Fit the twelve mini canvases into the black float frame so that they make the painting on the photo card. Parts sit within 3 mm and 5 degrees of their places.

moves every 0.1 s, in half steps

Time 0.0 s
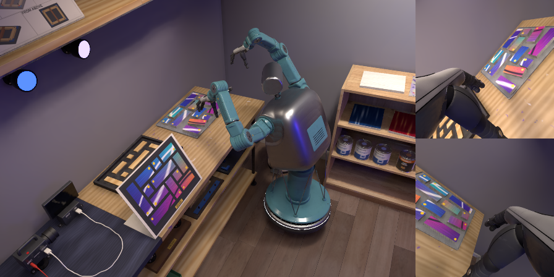C539 R533737718500600500424500565096t515488623i521606624m504606625e596732740 L483759627500600500576500435096t515512623i521394624m504394625e524761564

hold
R502496500 L500496500
R502490498e503490495 L502490498e502492498
R503480495e505482493 L504480497e501482496
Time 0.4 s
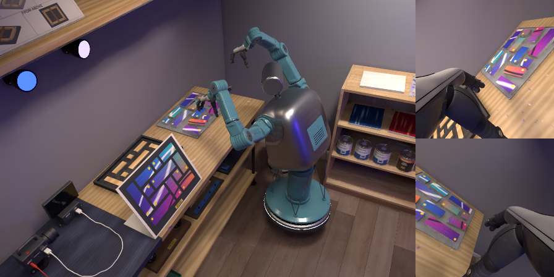C539 R533735718500600500424500565096t515488623i521606624m504606625e597732739 L484757626500600500576500435096t515512623i521394624m504394625e524760564

R503470495e507472493 L504470497e503470493
R504462497500500502500e509464491 L502462498500500502500e507458493
R502454500e510460486 L502454498e511450494
R502446500e509458476 L502448500e514444496
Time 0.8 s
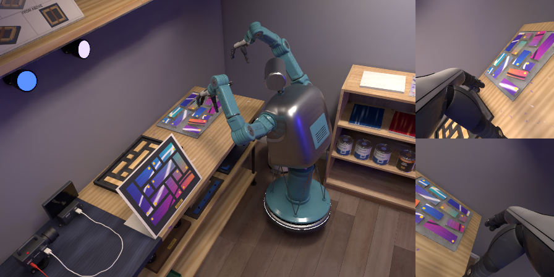C539 R534726717499600500424499565096t515488623i521606624m504606625e598724737 L484748626499600500576501435096t515512623i521394624m504394625e526751563

R500450500e507458477 L502450500e512444498
R500456500502500500500e507460483 L500456500e509450495
R500456500e508460485 L500456500502500500500e509450495
R500456500e508458485 L500456500e511448494
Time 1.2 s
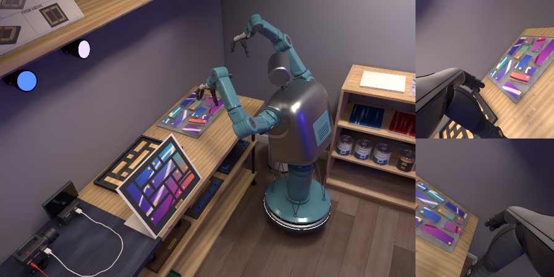C539 R534716717499600501424499565096t515488623i521606624m504606625e600716732 L484738626500600501576501435096t515512623i521394624m504394625e528740562

R500460500e508460489 L500460500e509450495
R500458500e508460487 L500458500e509450495
R500456500e508458485 L500456500e510448496
R500458500e508458487 L500458500e509450495
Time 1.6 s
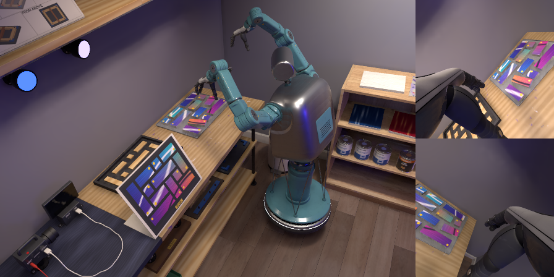C539 R534707717499600501424499565096t515488623i521606624m504606625e602707729 L484729626500600501576501435096t515512623i521394624m504394625e530728561

R500458500e508458485 L500458500e508450497
R498458500e506460485 L500458500e508452497
R498456500e505460483 L500456500e508450497
R500458500e506460487 L500458500e508450497
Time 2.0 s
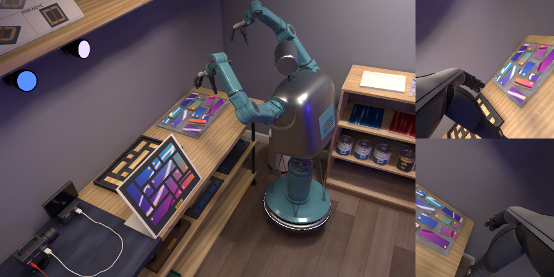C539 R534698717499600501424499565096t515488623i521606624m504606625e603698726 L484720626500600501576501435096t515512623i521394624m504394625e532718561

R500458500e506460487 L500458500e508450497
R498458500e506460485 L498458500e508450499
R498460500e506460487 L498460500e506452497
R500458502e503460483 L500458500e506450499
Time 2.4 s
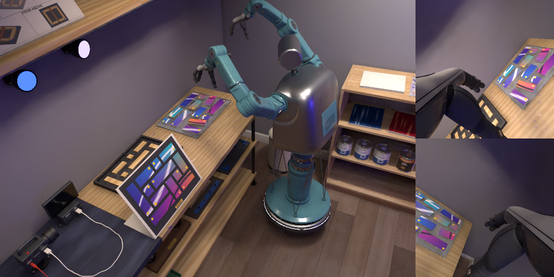C539 R534689717499600501424499565096t515488623i521606624m504606625e604690723 L484712626500600501576501435096t515512623i521394624m504394625e533707560

R500460502e504462485 L498460502e506452499
R498460502e503462483 L498460502e504452499
R498462500e504462485 L498462500e504454499
R498462500e502462486 L500462500e504456499
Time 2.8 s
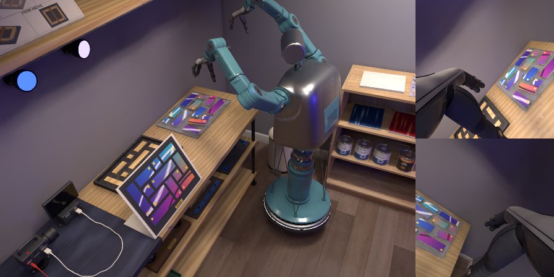C539 R534681717499600501424499565096t515488623i521606624m504606625e605682719 L484703626500600501576501435096t515512623i521394624m504394625e535697560

R498462500500500500500e502464486 L500462500500500500500e502456500
R498460502e501462482 L498460502e502454502
R498462502e502462484 L498462502e502454502
R498468502e503464495 L498470502e502460498
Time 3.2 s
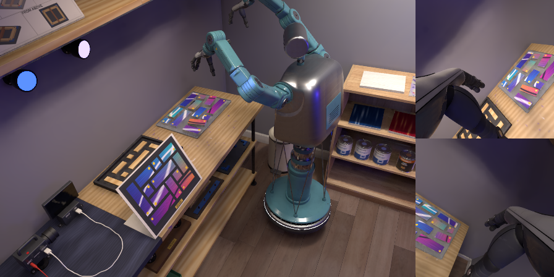C539 R533673718500600500424500565096t515488623i521606624m504606625e605674716 L484695626500600501576501435096t515512623i521394624m504394625e535688560

R498478502498500500500e505468507 L498478500e499468494
R498488502e503482506 L498488500e495482497
R498498502e498494500 L498496502498500500500e496492499
Re498498500
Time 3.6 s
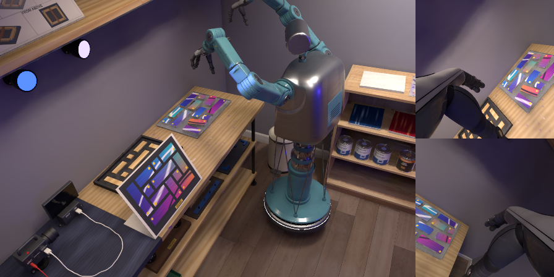C539 R533671718500600499424500565096t515488623i521606624m504606625e606670717 L483693627500600500576500435096t515512623i521394624m504394625e535683560

L500498500500500500500
hold
hold
hold
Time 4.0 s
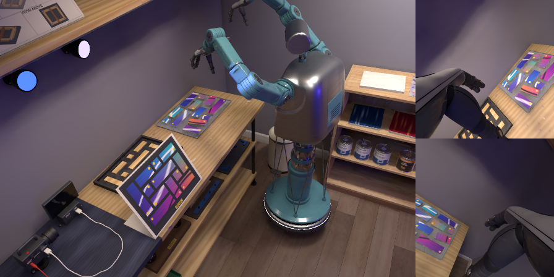C539 R533671718500600499424500565096t515488623i521606624m504606625e606670717 L483693627500600500576500435096t515512623i521394624m504394625e535683560

B500500503
R500498500 B501499510
B502498519
B503497528
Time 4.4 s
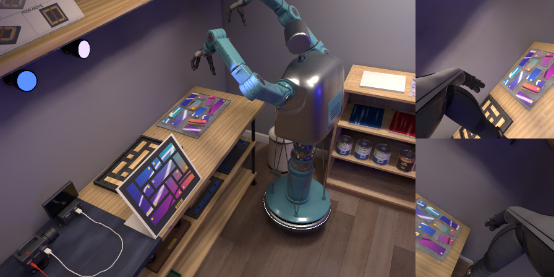C539 R530671715500600499421500561096t515488623i521606624m504606625e604670717 L484693622500600500579500438096t515512623i521394624m504394625e537683558

B504496537
B504496544
B505495551
B506494557
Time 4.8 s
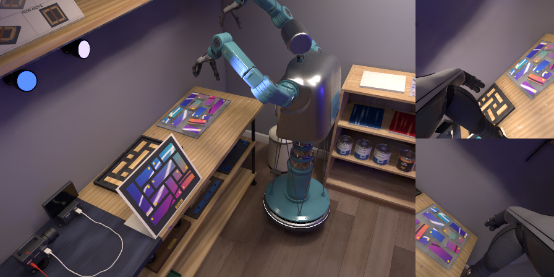C539 R520671704500600499413500550096t515488623i521606624m504606625e594670716 L488693604500600500587500450096t515512623i521394624m504394625e549683549

B506494563
B506494568
B507493572
B508492576
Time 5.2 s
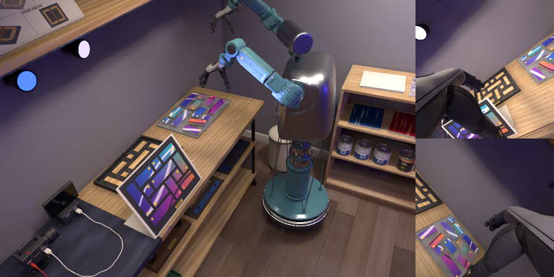C539 R509671684500600499405500530096t515488623i521606624m504606625e579670712 L499693581500600500595500470096t515512623i521394624m504394625e570683540

B508492578
B508493580
B508493580
B508492580
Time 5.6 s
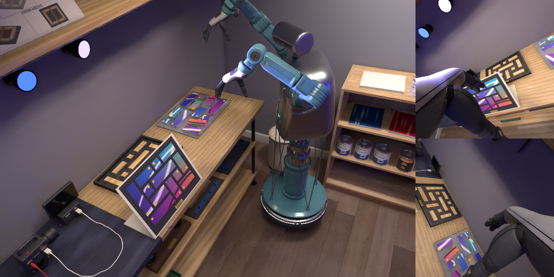C539 R502671660500600499400500506096t515488623i521606624m504606625e563670704 L518693557500600500600500494096t515512623i521394624m504394625e596683535

B508492579
R501500503500500500500 B508493576
B508493573
B507493569
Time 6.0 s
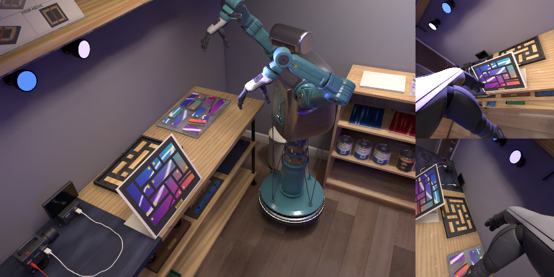C539 R500671636500600500402500482096t515488623i521606624m504606625e549670692 L540693539500600500598500517096t515512623i521394624m504394625e621683536

B506494564
B505495558
L500500500 B505495551
B505495544
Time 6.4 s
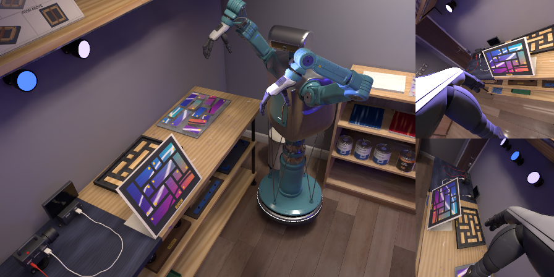C539 R503671618500600500406500466096t515488623i521606624m504606625e541670681 L559693529500600500594500534096t515512623i521394624m504394625e640683541

B504496537
B503497530
B502498521
B501499512
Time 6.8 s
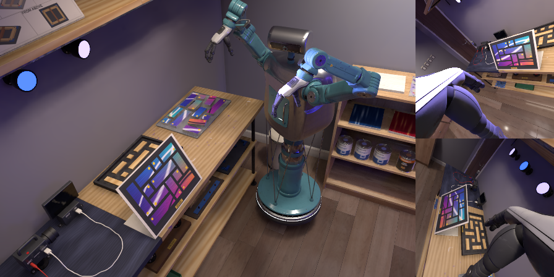C539 R506671610500600500409500458096t515488623i521606624m504606625e538670675 L568693526500600500591500542096t515512623i521394624m504394625e650683544

hold
hold
hold
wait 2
E492501
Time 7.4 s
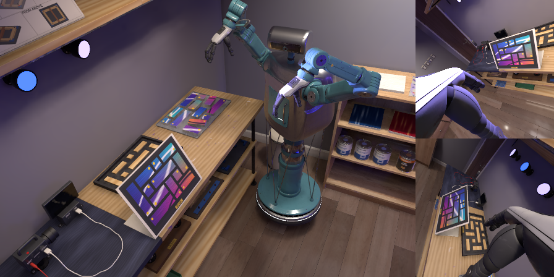C539 R506671610500600500409500458096t515488623i521606624m504606625e538670675 L568693526500600500591500542096t515512623i521394624m504394625e650683545

E473504
E447509
E418513
E391517
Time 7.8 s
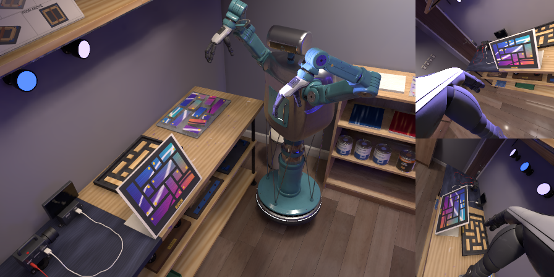C539 R506671610500600500409500458096t515488623i521606624m504606625e538670675 L568693526500600500591500542096t515512623i521394624m504394625e650683545

E367521
E350524
E338526
E334526
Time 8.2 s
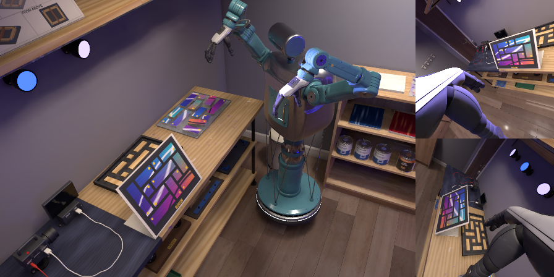C539 R506671610500600500409500458096t515488623i521606624m504606625e538670675 L568693526500600500591500542096t515512623i521394624m504394625e650683545

E336526
E346525
E361522
E383519
